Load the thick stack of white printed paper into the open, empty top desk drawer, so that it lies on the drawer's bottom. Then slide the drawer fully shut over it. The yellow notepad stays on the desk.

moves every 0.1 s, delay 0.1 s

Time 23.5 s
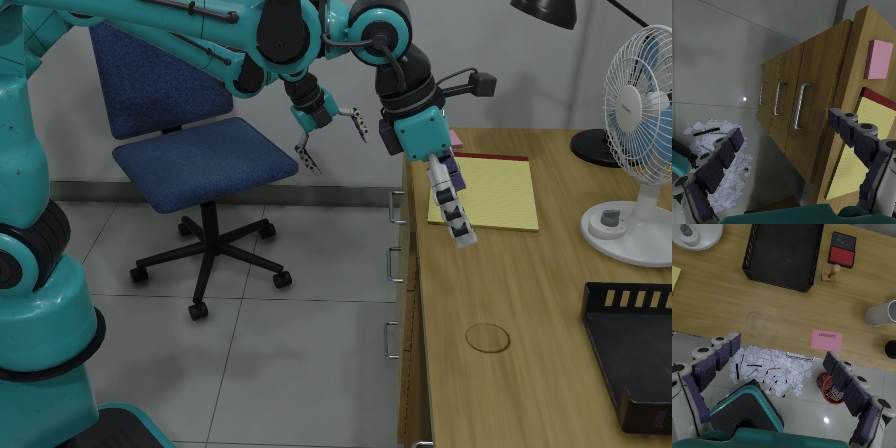C533 R537615440542591498495500400114e405541446 L502679602542589516583455533116e395574546

hold
hold
hold
hold
hold
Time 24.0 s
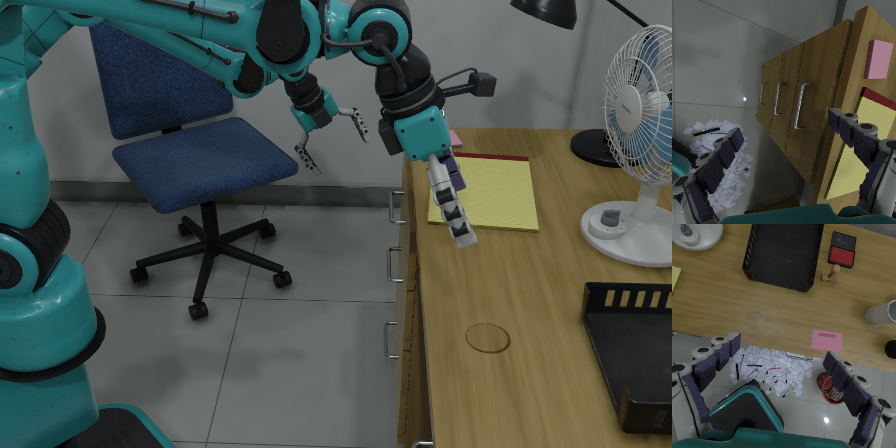C533 R537615440542591498495500400114e405541446 L502679602542589516583455533116e395574546

done
